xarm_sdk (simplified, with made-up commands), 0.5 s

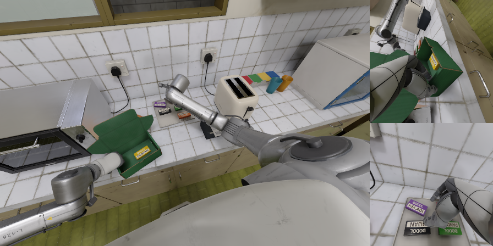R 767 -174 98, 13 36 -93, 93 -37 -1, 31, tips 13 18 134, 16 84 136, 7 47 80, -11 44 71. L 468 176 63, 48 15 -87, -30 95 0, 0, tips 17 -38 134, 18 -58 135, 7 -49 67, -12 -47 60. Base. Head -23 53. Camera 124 -28 693, 55 -24 -80, -39 -92 0
right.set_servo_cartesian([767.4, -174.3, 97.9, -179.4, -22.3, 67.7])
right.set_gripper_position(257)
right.move_thumb(13.2, 17.8, 134.2)
right.move_index(15.8, 83.6, 135.8)
right.move_middle(6.8, 47.1, 80.2)
right.move_ring(-11.1, 43.6, 71.3)
left.set_servo_cartesian([468.0, 176.2, 63.2, -180.0, 29.9, -162.7])
left.set_gripper_position(0)
left.move_thumb(16.5, -38.1, 134.0)
left.move_index(17.8, -57.9, 135.4)
left.move_middle(7.0, -48.7, 67.4)
left.move_ring(-11.6, -47.0, 60.2)
base.move(0.0, 0.0, 0.0)
head.move(-23.0, 52.8)

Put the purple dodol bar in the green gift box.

right.set_servo_cartesian([788.8, -175.5, 95.5, -180.0, -22.2, 65.2])
right.set_gripper_position(260)
right.move_thumb(13.0, 17.9, 134.1)
right.move_index(15.8, 84.0, 135.8)
right.move_middle(6.8, 47.1, 80.3)
right.move_ring(-11.1, 43.5, 70.6)
left.set_servo_cartesian([468.1, 176.3, 63.0, -180.0, 29.9, -162.7])
left.move_thumb(15.0, -62.1, 124.0)
left.move_index(21.7, -37.8, 126.5)
left.move_middle(7.0, -48.7, 67.3)
left.move_ring(-11.6, -47.1, 60.2)
base.move(0.0, -0.2, 0.0)
head.move(-22.9, 52.8)
